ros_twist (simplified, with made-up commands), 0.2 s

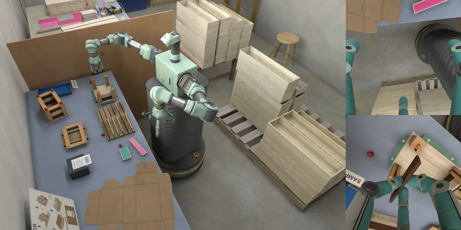R 417 -542 185, 1 -4 -100, 11 99 -4, 10, tips 0 -9 147, 13 8 146, -13 7 147. L 381 353 320, 0 0 -100, 24 -97 0, 142, tips 0 82 147, 71 -41 147, -71 -41 147. Base. Camera 911 1228 1444, -40 -57 -72, -82 58 0

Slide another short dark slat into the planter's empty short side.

right_twist: {linear: {x: -0.002, y: -0.007, z: -0.072}, angular: {x: 0.01, y: 0.00, z: -0.06}}
right_gripper: {position: 0.000}
right_thumb: {thumb_x: 0.000, thumb_y: 0.000, thumb_z: 0.000}
right_index: {index_x: 0.000, index_y: 0.000, index_z: 0.000}
right_middle: {middle_x: 0.000, middle_y: 0.000, middle_z: 0.000}
left_twist: {linear: {x: 0.000, y: 0.000, z: 0.000}, angular: {x: 0.00, y: 0.00, z: 0.00}}
left_gripper: {position: 0.142}
left_thumb: {thumb_x: 0.000, thumb_y: 0.000, thumb_z: 0.000}
left_index: {index_x: 0.000, index_y: 0.000, index_z: 0.000}
left_middle: {middle_x: 0.000, middle_y: 0.000, middle_z: 0.000}
cmd_vel: {linear: {x: 0.000, y: 0.000}, angular: {z: 0.00}}
